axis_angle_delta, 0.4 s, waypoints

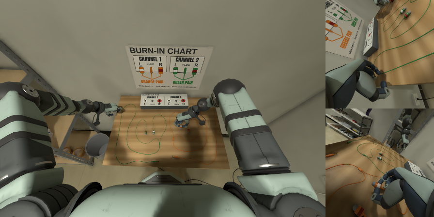R 438 -108 27, -32 5 -95, 16 99 0, 3, tips 14 27 90, 16 49 91, 5 37 55, -9 35 49. L 526 301 38, 12 8 -99, -54 84 0, 12, tips 14 -22 90, 14 -57 92, 5 -37 62, -8 -34 55. Base. Head 0 57. Camera 126 1 723, 54 0 -84, 0 -100 0

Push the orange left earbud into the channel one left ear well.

right position: 5.7 7.1 4.5; rotation: 0.11 -0.96 0.26 27.8; gripper: 0.0; thumb: 0.1 0.3 -0.2; index: 0.1 -0.4 -0.2; middle: 0.0 0.0 0.0; ring: 0.0 0.0 0.0
left position: 0.0 0.1 0.0; gripper: 1.3; thumb: 0.0 0.0 0.0; index: 0.0 0.0 0.0; middle: 0.0 0.0 -0.1; ring: 0.0 0.0 0.0
base: 0.0 0.0 0.0
